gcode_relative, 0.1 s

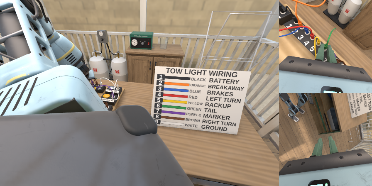R 421 -347 1112, 10 58 -81, 57 63 52, 21. L 108 810 951, 6 70 -71, 100 -7 1, 11. Base. Head 63 39. Camera 136 77 1359, 35 69 -63, 89 -45 0

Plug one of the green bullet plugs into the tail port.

T2 G91 G1 X0.6 Y-0.1 Z-1.6 A0.0 B0.0 C0.0 S0.0
